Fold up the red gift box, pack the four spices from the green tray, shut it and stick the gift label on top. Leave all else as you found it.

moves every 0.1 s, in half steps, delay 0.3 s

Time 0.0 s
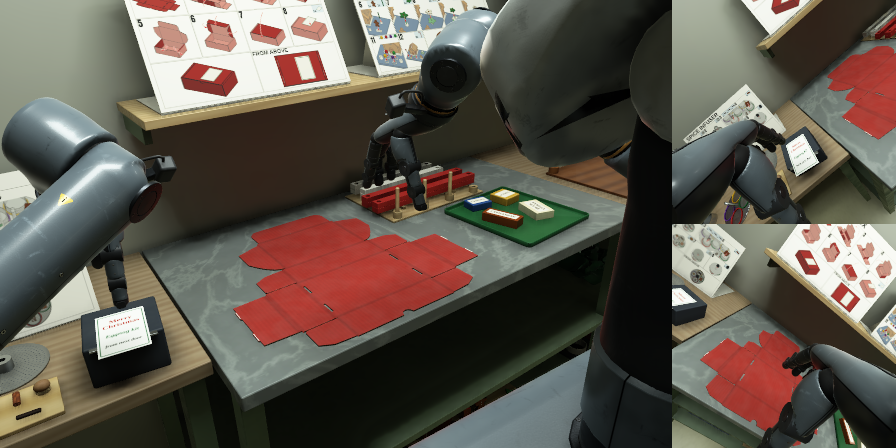C525 R515569431500600501451499587096t517487622i529606624m506607625r482607621e605563396 L422578390500600499550499413096t517513622i529394623m506393625r482393621e407570291

hold
R500494500 L500494500
R500480500e500482500 L500480500e500482500
R500464500e500466500 L500464500e500466500
R500452498e500456500 L500452498e502456502
R500450498e498454502 L500450498e500454502
R500452500e500454500 L500452500e502454502
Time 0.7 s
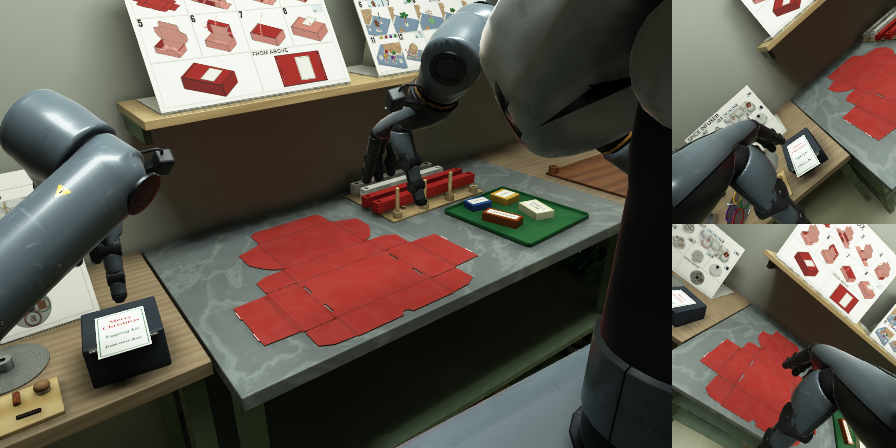C525 R515564431499600501451499587096t517487622i529606624m506607625r482607621e605559396 L422574390500600499550499413096t517513622i529394623m506393625r482393621e407566291

R500458500e502456500 L500458500e500456498
R500470500e504462498 L500472500e499462494
L500488500
hold
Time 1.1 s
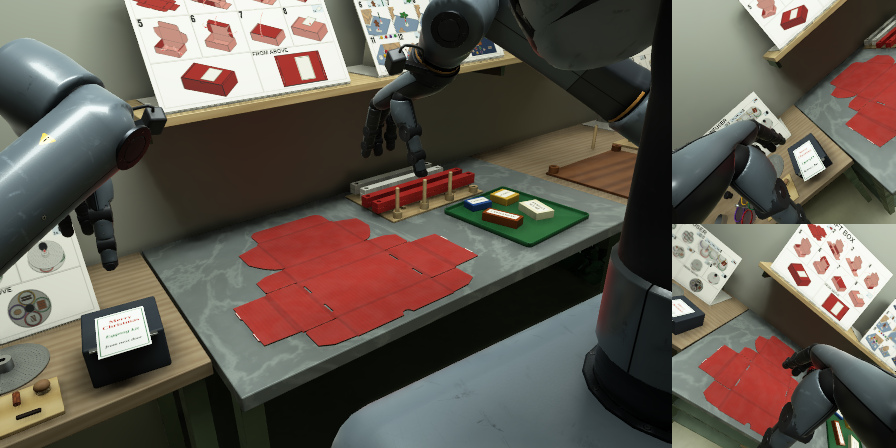C525 R515554431500600501451499587096t517487622i529606624m506607625r482607621e604549396 L422564390500600499550499413096t517513622i529394623m506393625r482393621e407556292

hold
hold
hold
hold
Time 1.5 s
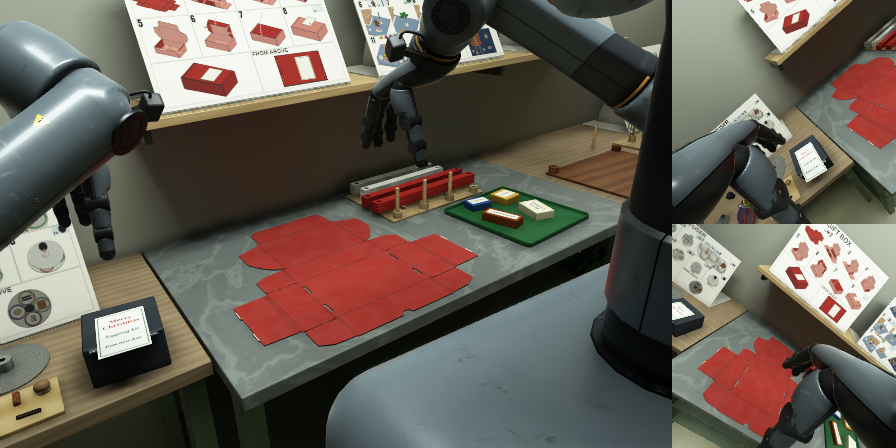C525 R515553431500600501451499587096t517487622i529606623m506607625r482607621e605547396 L422562390500600499550499413096t517513622i529394623m506393625r482393621e407554291

Lm500507500r500502500
Lm500533495r502520501
Lm500556474r504551488
Li500501500m500552458r505563459
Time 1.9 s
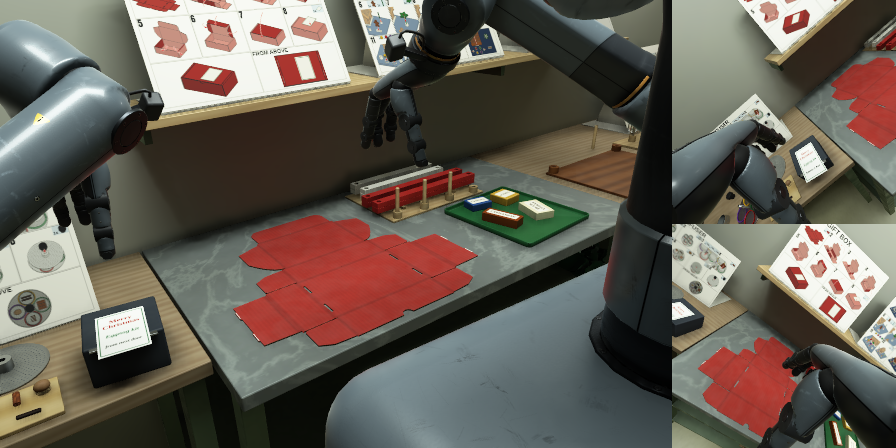C525 R515552431499600501451499587096t517487622i529606623m506607625r482607621e605547396 L422562390500600499550499413096t517513622i529394623m506397625r482394621e407554291

Lm500530460r503545449
hold
Lm500503491
Lm500501494r500500494
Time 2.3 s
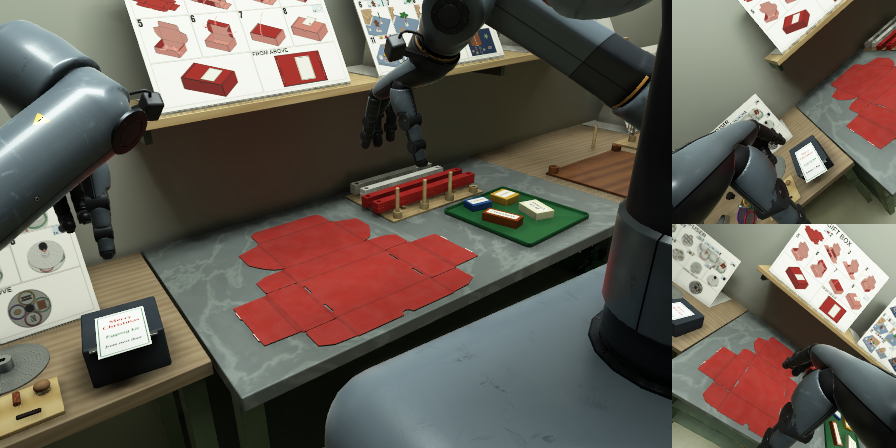C525 R515552431499600501451499587096t517487622i529606623m506607625r482607621e605547396 L422562390500600499550499413072t517513622i529395624m506454586r487459586e407554291

Lm500500496r500499496
Rm500493500r500499500
Rm500467495r502480501
Rm500444474r504448488
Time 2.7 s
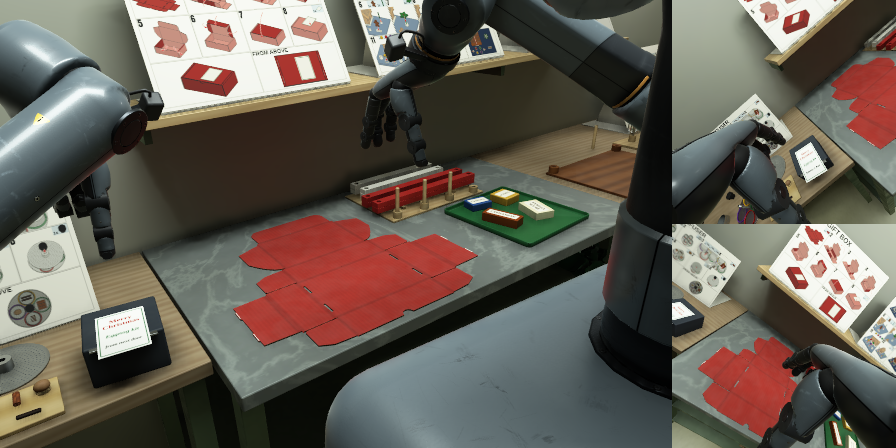C525 R515552431500600501451499587096t517487622i529606623m506607625r482607621e605547396 L422562390500600499550499413071t517513622i529395624m506457575r487460568e407554291

Ri500499500m500448458r505437459
Rm500470460r503456448
Rr501484459
Rm500497491
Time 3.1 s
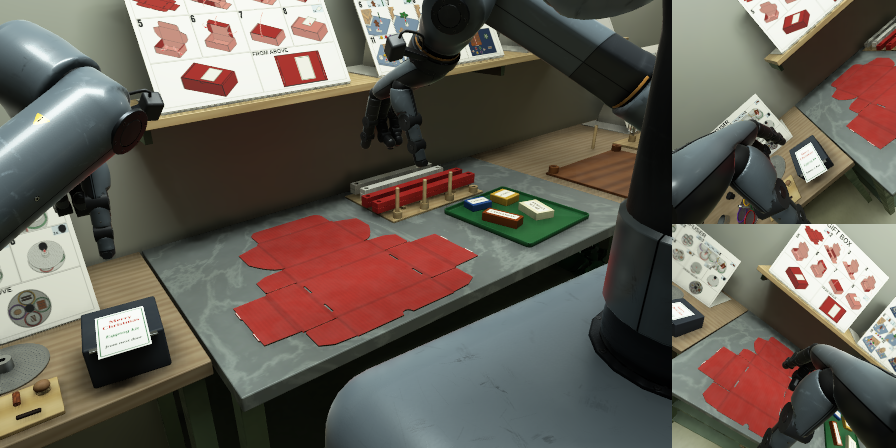C525 R515552431499600501451499587076t517487622i529606624m506553602r486556609e605547396 L422562390500600499550499413071t517513622i529395624m506456575r487460567e407554291

Rm500499494r500500494
Rt500502501i499492502m500500496 L500502500500504500500t500497501i499508502
R500496500t500508502i499487502 L500522502504520500500t500492502i499513502
R500494500t500511502i499485499 L498542504506538499500t500488501i499516498
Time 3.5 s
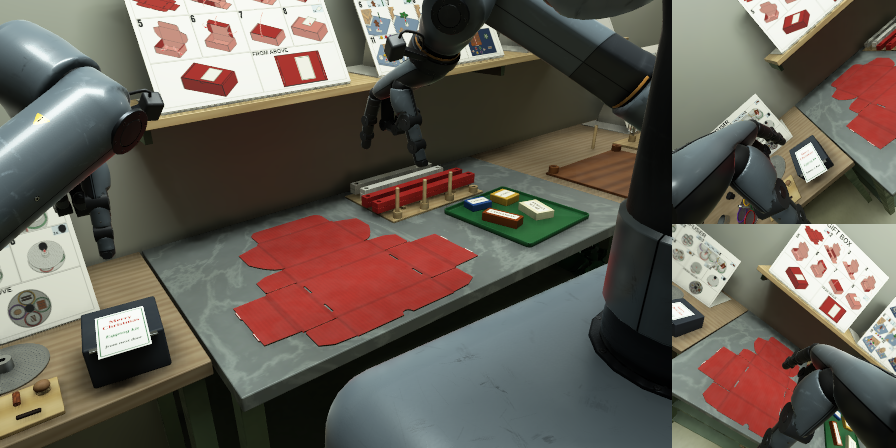C525 R515552431499600501451499587071t517487622i529605624m506543576r487540568e605547396 L422562390500600499549499413071t517513622i529395624m506456575r487460567e407554291

Rt500511501i499489495 L494552503508548499500t500490501i499511495
Rt500510498i499490489 L494554503508550499500t500490498i499510489
Rt500510493i499488486 L495554506508550499500t500490492i499511486
Rt500511487i499489489 L495552508508550499500t500488486i499511489
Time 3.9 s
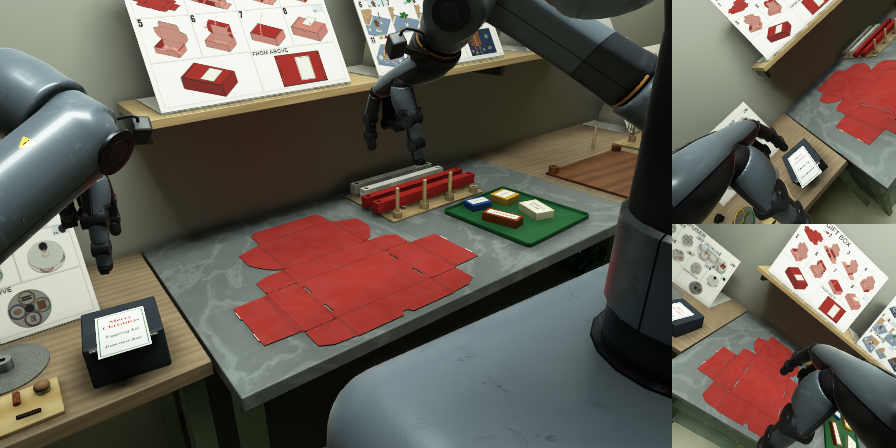C525 R515552431499600501451499587052t517498624i527588623m506544575r487540567e605546396 L421570391501600503527502404051t517502624i527412623m506456575r487460567e406558285

R502500500t500512486i500497494 L495552506508548499500t500488486i500503494
Rt500510490i500498499 L495556506508548499500t500490491i500503499
Rt500503499i500497499r500500499 L495554506508550499500t500495500i499506499m500500499r500500499
Rt500508501i499489497m500500497r500500498 L495554506508550499500t500500499i500502500m500499500
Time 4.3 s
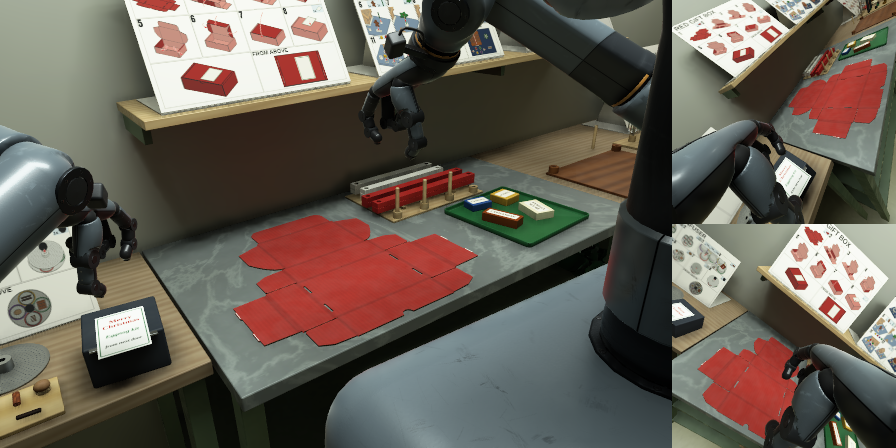C525 R515552431499600501451499587030t517514611i527576609m506544575r487540567e605546396 L421583392504600508486509401029t517486610i527424609m506456575r487460567e407565280

Rt500502499i500499500m500500501r500501500 L495554506508550501500t500497498i500502499m500500501
Rt501506496i500498499m500500499r500500499 L495554506506550501500t501488495i500507497m500500498r500500498
Rt500495498i500505502m500500501r500500501 L495554508506550499500t500502499i500499500m500501500r500500501
Rt500499499i500502500 L497548508508546499500t500502500i500497501r500500501
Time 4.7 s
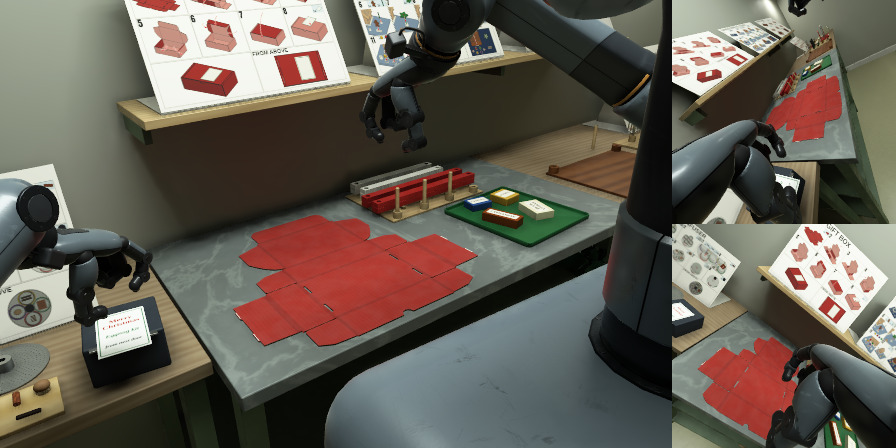C525 R515552431499600501451499587020t517520610i526569607m506544573r487540566e605546396 L420593394508599511455514412025t517483609i526427609m506456575r487460566e408571282

Rt499498500i500503501m500500501 L498530504506528501500m500500501
L500510500502510500500
hold
hold
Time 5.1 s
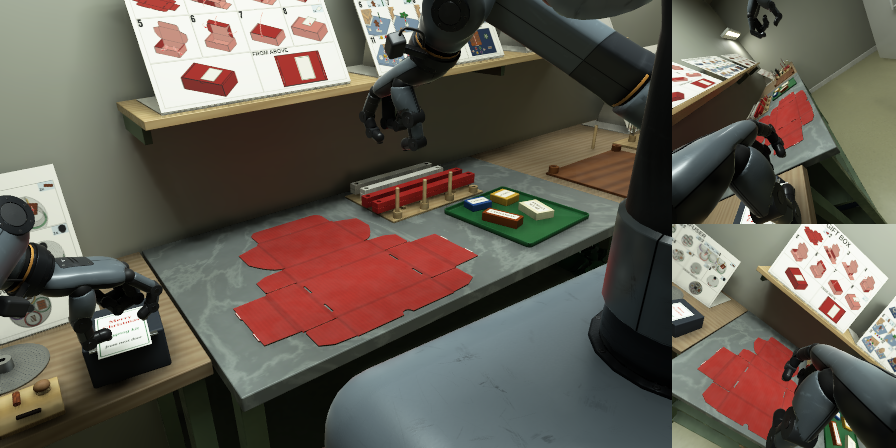C525 R515552431500600501451499587024t517519608i526573609m506544574r487540567e605546396 L419603395513598513430518431023t517481607i526427609m506457575r487460567e411576289

hold
hold
L498500500
L498500500
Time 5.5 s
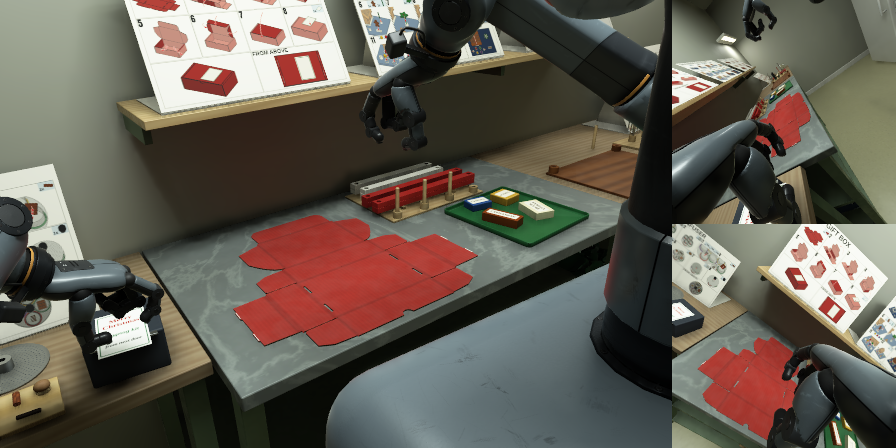C525 R515552431499600501451499587024t517519607i526574609m506544575r487540567e605546396 L419603395513598513430518431024t517481607i526426609m506456575r487460567e411576289

L498498500
hold
hold
hold
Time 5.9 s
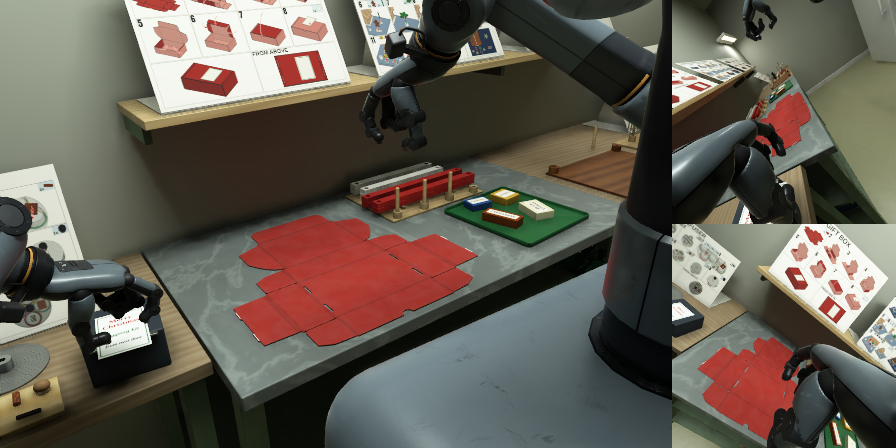C525 R515552431499600501451499587024t517519607i526574609m506544575r487540567e605546396 L419603395513598512430518431024t517481607i526426609m506456575r487460567e411576289

L500500500
R494500497498500504500
R486500495495500510500
R481500492492500515500
R473500489490502521500e504506498
R463500486485502529500e504508498
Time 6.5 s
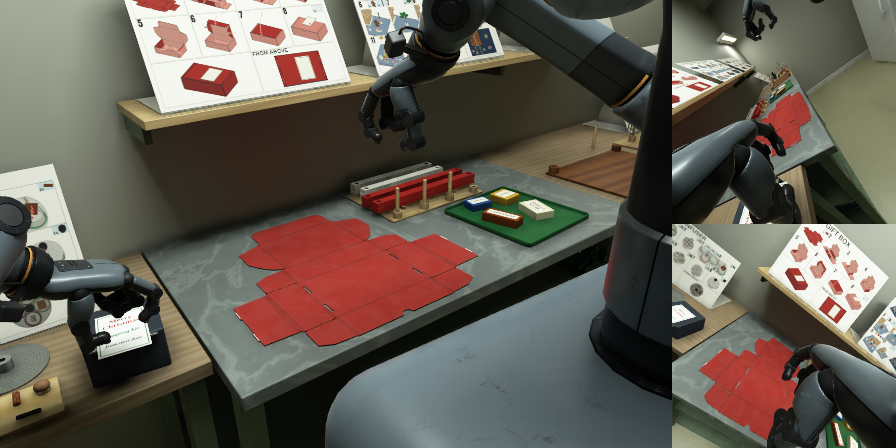C525 R514552431496600499450499587024t517519607i526574609m506544575r487540567e604547396 L419603395513598513430518431024t517481607i526426609m506456575r487460567e411576289

R456496481480504536500e504512498
R452490479476506542500e508516497
R448482477469506547500e504518498
R446474474463508553500e508524497
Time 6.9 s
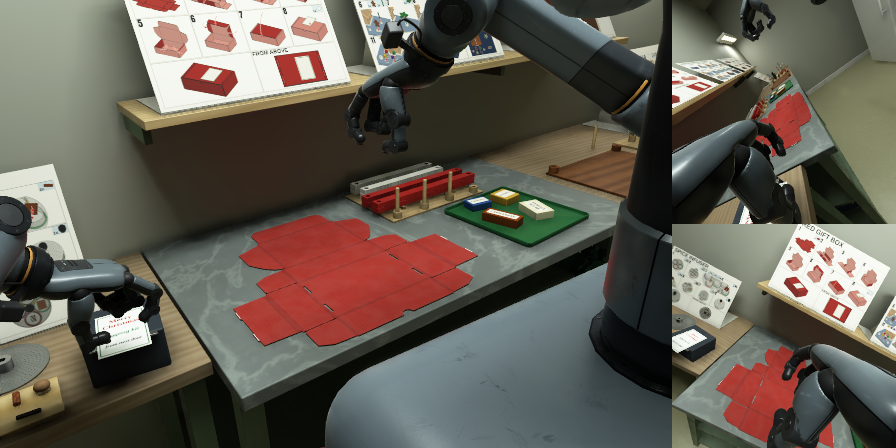C525 R505551427476596489452498588024t517519607i526574609m506544575r487540567e605549396 L419603395513598513430518431024t517481607i526426609m506456575r487460567e411576289

R446462476456512558500e506524497
R452450481447514563500e509528495
R459438490439516568500e511532493
R472428501430518571500e509536493
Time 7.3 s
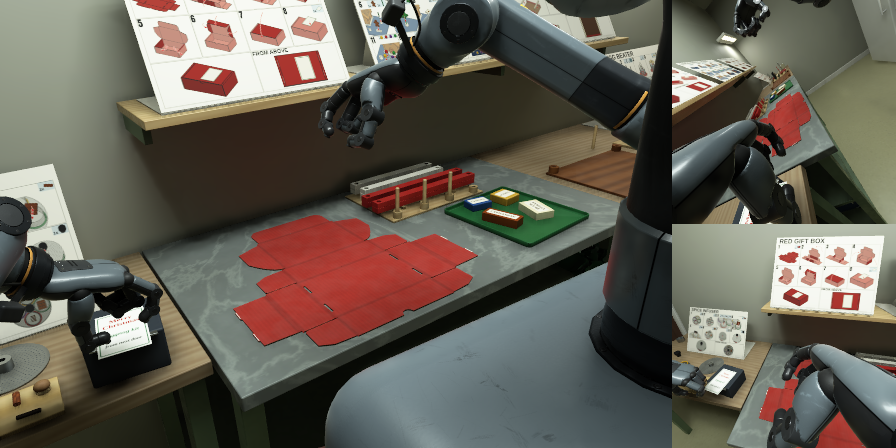C525 R492545421441574468457505590024t517519607i526574609m506544575r487540567e606553396 L419603395513598512430518431024t517481607i526426609m506456575r487460567e411576289

R486418517420520572500e511536491
R499414534410520575500e509538491
R511420551395518580500e505546490
R517440566375512586500e493562491
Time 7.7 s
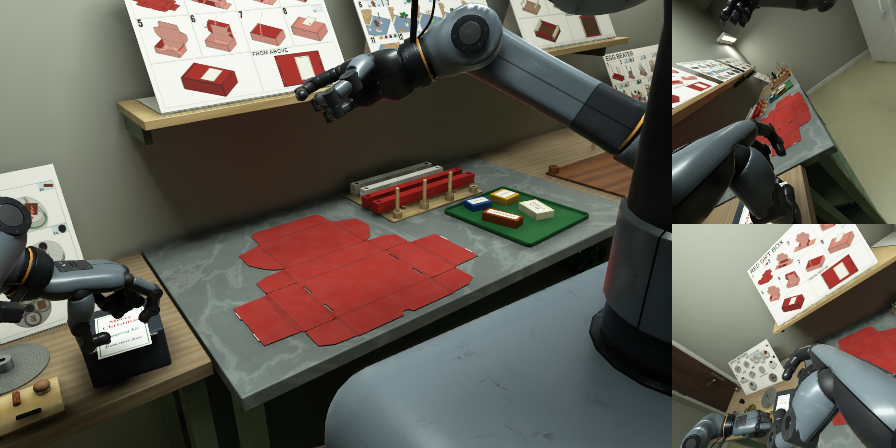C525 R485524422410504456459534585024t517519607i526574609m506544575r487540567e608560394 L419603395513598512430518431024t517481607i526426609m506456575r487460567e411576289

R514474578353500586500e475578493
R502522583337488584500t501500500e457590492
R485574585325480581500
R470622577319476576500
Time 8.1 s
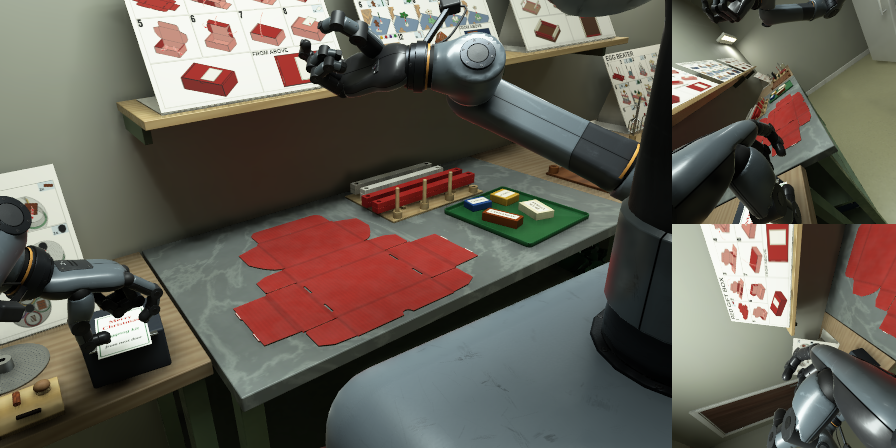C525 R488511436428432490435562544024t517519607i526574609m506544575r487540567e606572393 L419603395513598513430518431024t517481607i526426609m506456575r487460567e411576289

R456666560316474574500
R441698530312476570500
R432704501319482560500
R441676484341490544500e445556462
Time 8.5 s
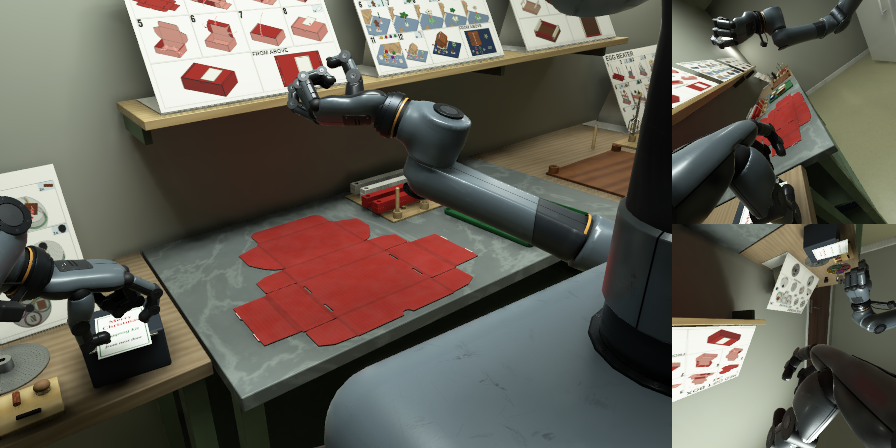C525 R485535456463448577407514466024t518519607i526574609m506544575r487540567e594593388 L419603395513598512430518431024t517481607i526426609m506456575r487460567e411576289

R465628488373498525500e460528480
R490580499405500507500e476502502
R509544507428500495500e488484517
R518524504443496490500e494476523
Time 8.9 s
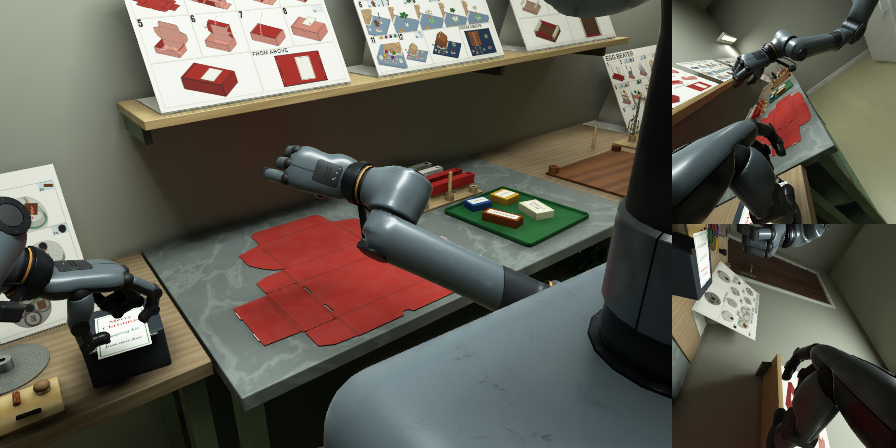C525 R473579457459546579418443491024t518519607i526574609m506544575r487540567e582606380 L419603395513598513430518431024t517481607i526426609m506456575r487460567e411576289

R517512494449490487500e495472526
R514502479453484485500e495470526
R511494467459480488500e496472524
R512490457463478488500e496474520
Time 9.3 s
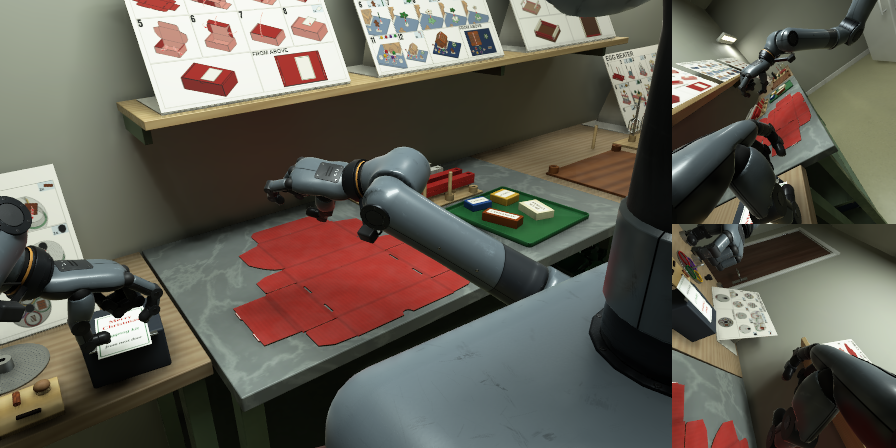C525 R476585456461574554415448509024t518519607i526574609m506544575r487540567e580601384 L419603395513598513430518431024t517481607i526426609m506456575r487460567e411576289

R517492453467474487500e496476518
R523496456471472485500e498478516
R532512465476470481500e501482512
R545530476482468480500e503488508
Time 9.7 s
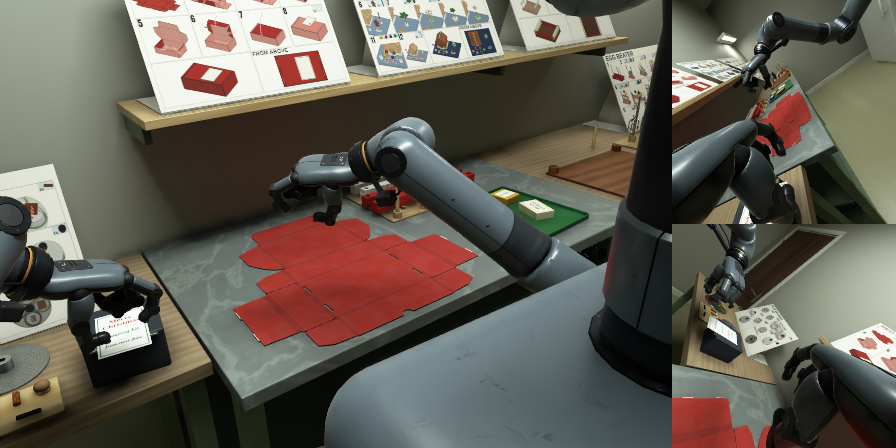C525 R479584445462590521408460506024t518519607i526574609m506544575r487540567e580596388 L419603395513598513430518431024t517481607i526426609m506456575r487460567e411576289

R555550489486470478500e508494505
R556562502490472479500e508498501
R552560507494476483500e508500499
R542550504495482487500e508502497
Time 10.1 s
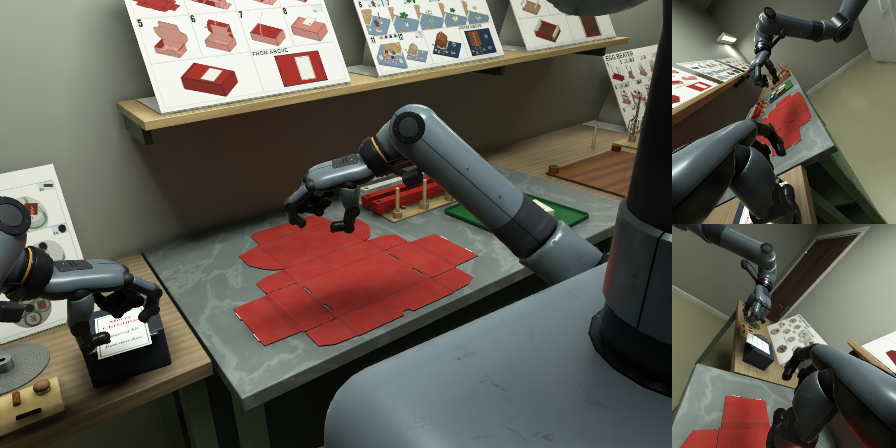C525 R488590440472596504404472491024t518519607i526574609m506544575r487540567e581594390 L419603395513598513430518431024t517481607i526426609m506456575r487460567e411576289

R534540503497486490500e506502497
R526528503499490494500
R514516501498494496500
R506506501
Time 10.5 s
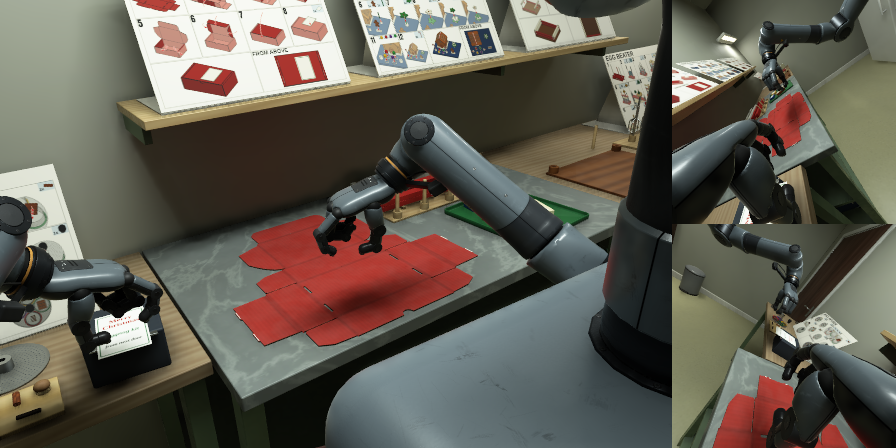C525 R498601440482598497404481478024t518519607i526574609m506544575r487540567e582594390 L419603395513598513430518431024t517481607i526426609m506456575r487460567e411576289

hold
R500500500
hold
hold
B500500496
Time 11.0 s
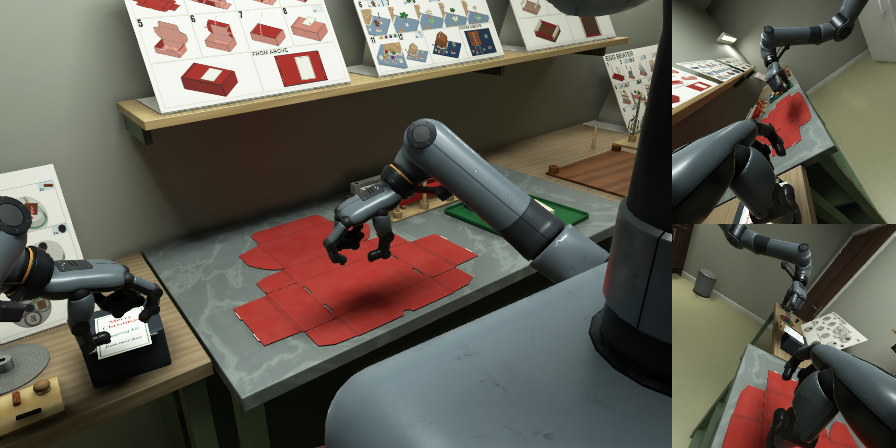C525 R500604441483599496405483475024t518519607i526574609m506544575r487540567e583594390 L419603395513598513430518431024t517481607i526426609m506456575r487460567e411576289

B500500489
B500500479
R504500500 B500500469
L504500502 B500500460
L504500502 B500500452
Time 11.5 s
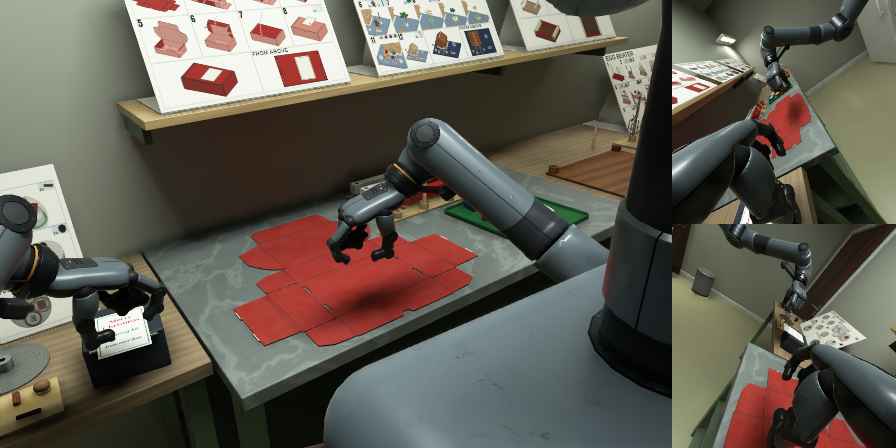C525 R504603441483599496404483478024t518519607i526574609m506544575r487540567e586594388 L422603398513598512428518433024t517481607i526426609m506456575r487460567e411576293

R502500500 B500500445
R502500500 L502498500 B500500439
B500500433
B500500428
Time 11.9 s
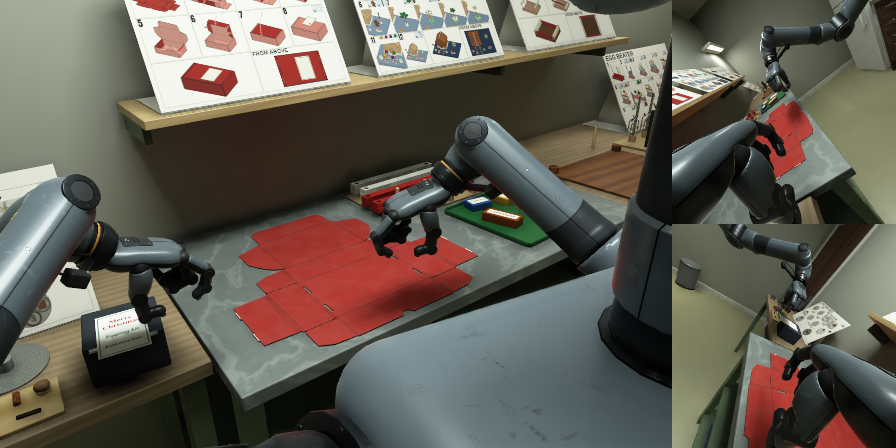C525 R527604445483599499402483491024t518519607i526574609m506544575r487540567e600594380 L439603413515598510419518444024t517481607i526426609m506456575r487460567e414576310

R504500500 L502500500500500502500 B500500424
B500500421
R502498498500502500500 B500500418
R500498498 B500500417
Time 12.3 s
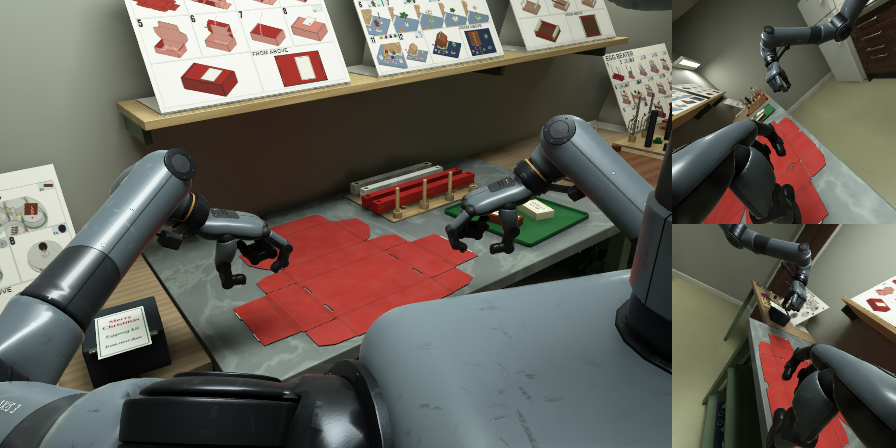C525 R561604443483599502402483512024t518519607i526574609m506544575r487540567e619594365 L469603431516598507409518462024t517481607i526426609m506456575r487460567e422576336

B500500417
B500500420
B500500421
B500500424
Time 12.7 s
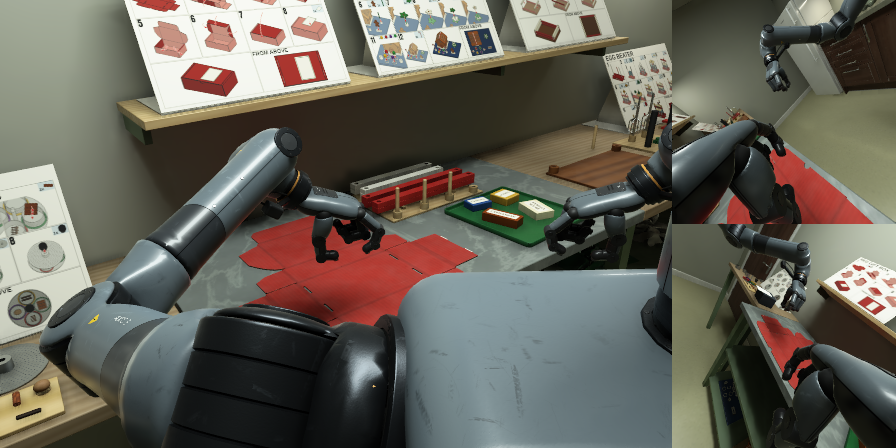C525 R599604432484599506409483537024t518519607i526574609m506544575r487540567e636594342 L507603443517599503403517485024t517481607i526426609m506456575r487460567e438576363

B500500429
B500500436
R498500500 B500500442
B500500448
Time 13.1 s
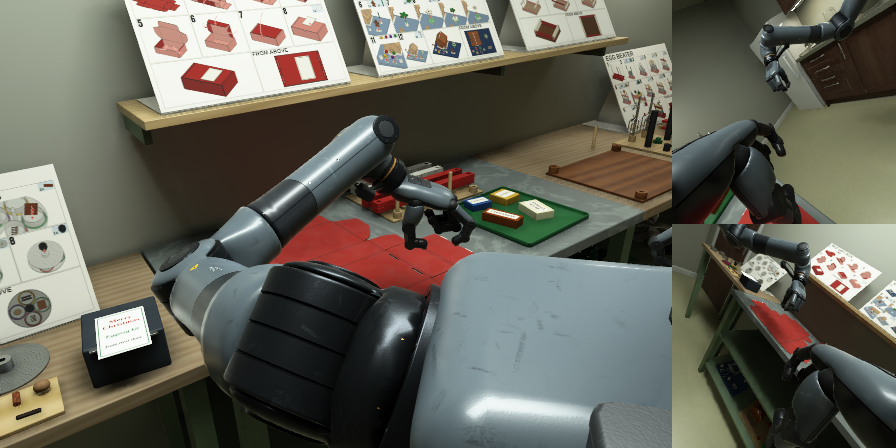C525 R631604415486599510419483556024t518519607i526574609m506544575r487540567e647594318 L544603446517599499402517508024t517481607i526426609m506456575r487460567e459576383

B500500456
L498500500 B500500465
R498498502 B500500475
R496498502500498500500 B500500483
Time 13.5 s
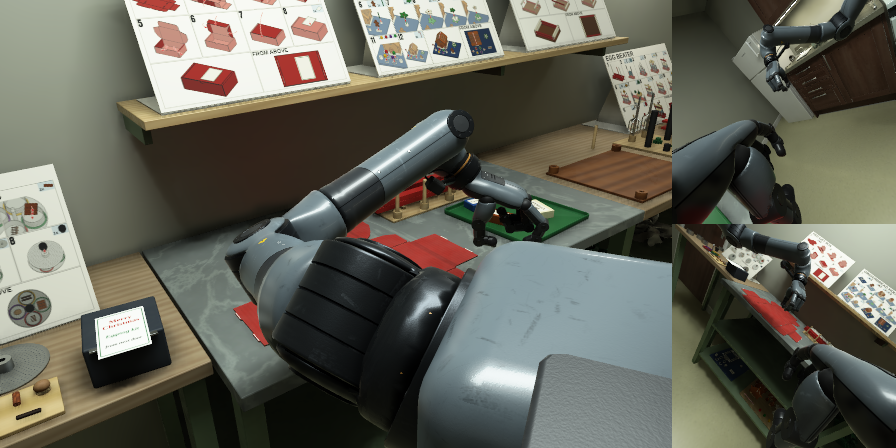C525 R651604398488599512429483569024t518519607i526574609m506544575r487540567e651594300 L569603443517599496404517523024t517481607i526426609m506456575r487460567e475576394

R496500504 L494500501
R498500502 L496500502 B504500499
B512500501
B522500500
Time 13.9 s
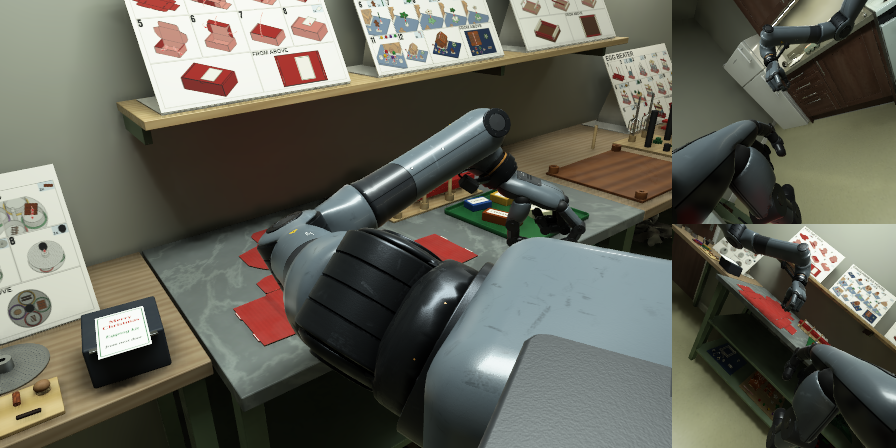C525 R657604392488598513433483572024t518519607i526574609m506544575r487540567e651594294 L578603441516599495406517529024t517481607i526426609m506456575r487460567e481576397

B532500500
B542500500
B550500500
B555500499
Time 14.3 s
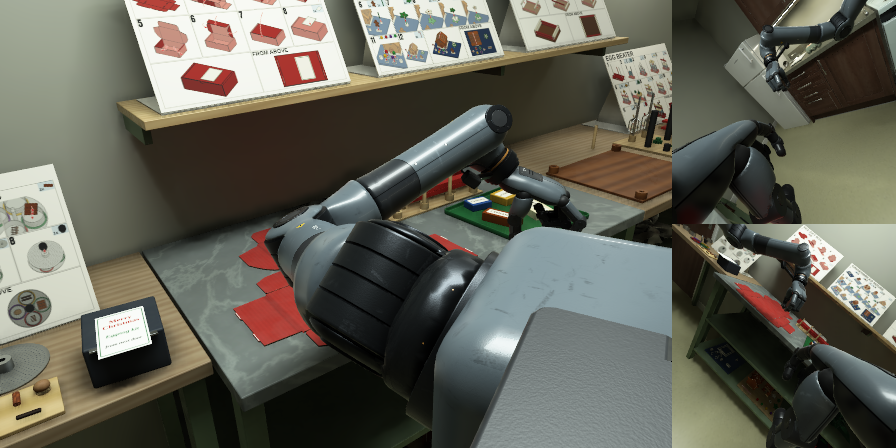C525 R661603399488598513432483572024t518519607i526574609m506544575r487540567e656594302 L582603448517598496406517529024t517481607i526426609m506456575r487460567e486576405

B559500499
B564500499
B566500500
B564500500
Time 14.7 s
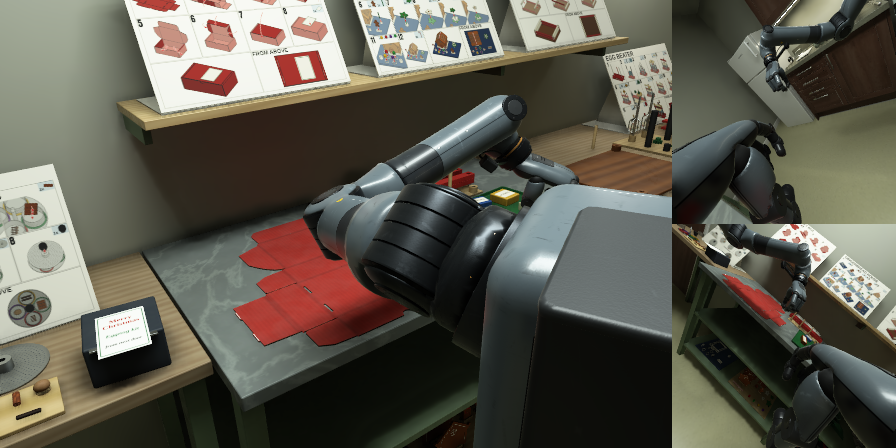C525 R675603422488598513433483572024t518519607i526574609m506544575r487540567e668594322 L596603471517598495406517529024t517481607i526426609m506456575r487460567e498576425

B563500500
B559500499
B554500499
B548500500
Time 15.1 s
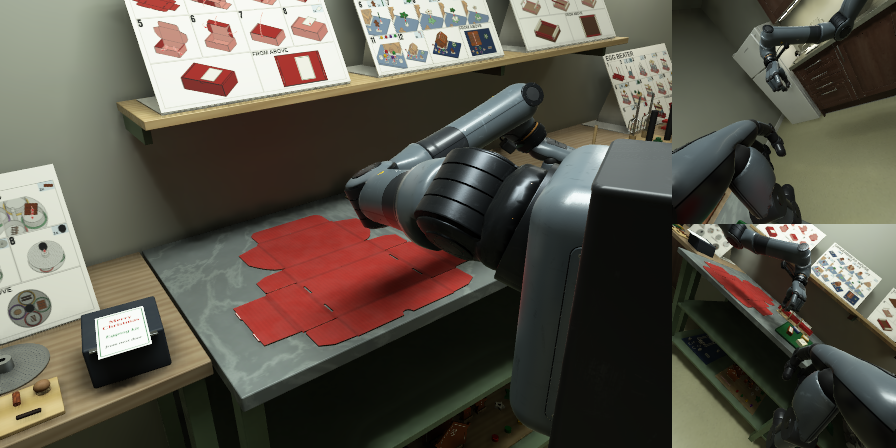C525 R689604443488599512433483572024t518519607i526574609m506544575r487540567e683594346 L610604492516599495406517529024t517481607i526426609m506456575r487460567e513576449

B539500500
B531500500
B521500500
B510500500
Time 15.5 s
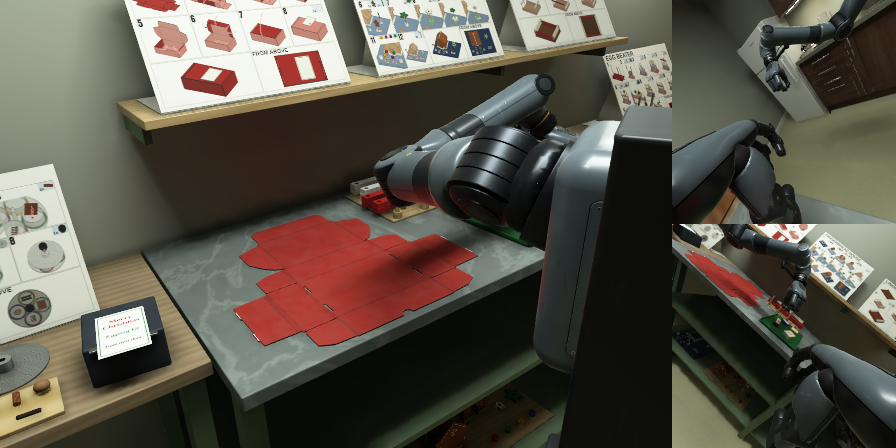C525 R700604461488599512433483572024t518519607i526574609m506544575r487540567e695594363 L621604510516599495406517529024t517481607i526426609m506456575r487460567e525576466

B503500502
B500500508
B499500518
B500500529
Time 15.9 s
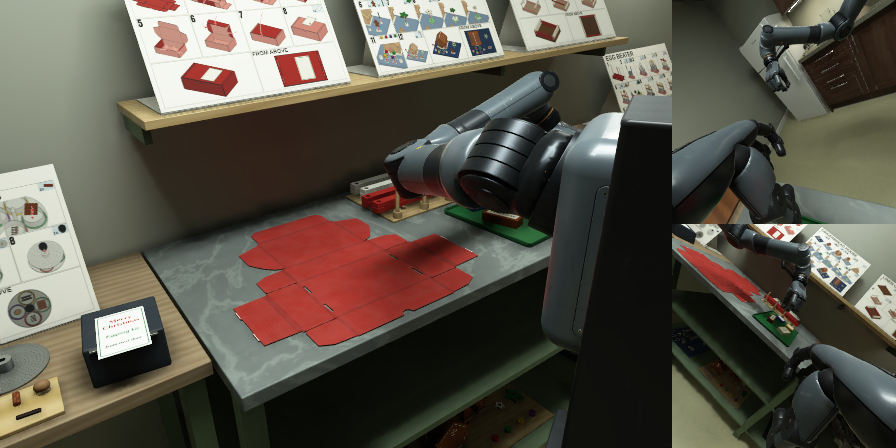C525 R703604466488599512433483572024t518519607i526574609m506544575r487540567e698594368 L624604515516599495406517529024t517481607i526426609m506456575r487460567e528576472

R498500504 L496500504 B500500538
R496500504 B500500545
B500500552
R498498500 L498500498 B500500558
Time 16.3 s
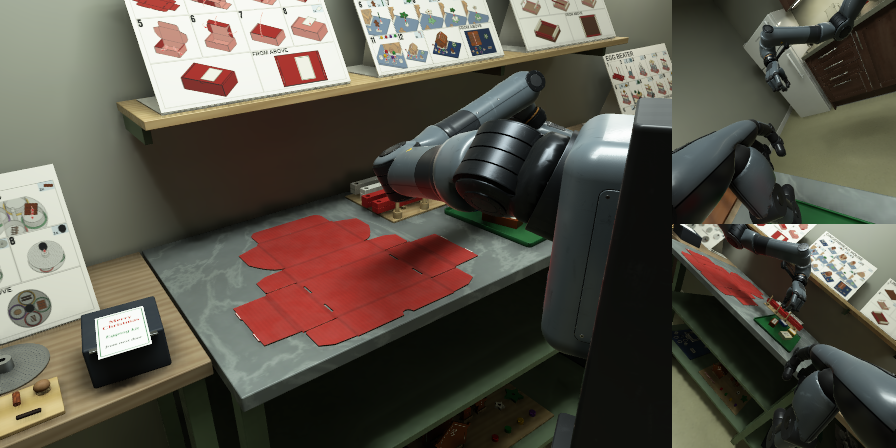C525 R695604474487598512428483567024t518519607i526574609m506544575r487540567e697594377 L612603517517599496404517522024t517481607i526426609m506456575r487460567e519576467

L498500500 B500500563
L498500500 B500500568
R498500500 B500500574
B500500578
